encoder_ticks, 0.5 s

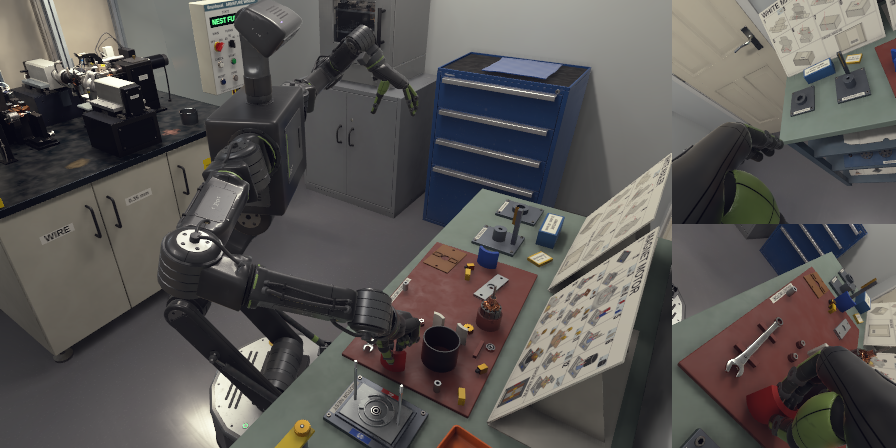R joints 102 90 -120 99 124 -54 -84, 378 -415 51, 13 -5 -99, 28 96 -1, 4, tips 15 38 124, 23 56 126, 6 58 125, -10 40 64, -21 39 58. L joints 82 83 -39 137 90 -98 52, 333 302 306, 0 0 -100, -100 0 0, 96, tips 15 12 123, 21 -106 124, 4 -106 125, -13 -107 122, -28 -104 102. Torso joints 437. Base. Camera 376 -1083 775, -13 84 -53, 99 15 -1
3207,3072,682,3175,3460,1434,1091,4,15,38,124,23,56,126,6,58,125,-10,40,64,-21,39,58,2978,2988,1600,3602,3078,936,2635,96,15,12,123,21,-106,124,4,-106,125,-13,-107,122,-28,-104,102,437,0,0,2048

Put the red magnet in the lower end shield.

3219,3080,702,3182,3448,1408,1112,0,18,62,114,21,43,120,5,47,119,-10,40,59,-21,39,54,2978,2988,1600,3602,3078,936,2635,96,15,12,123,21,-106,124,4,-106,125,-13,-107,122,-28,-104,102,437,0,0,2048
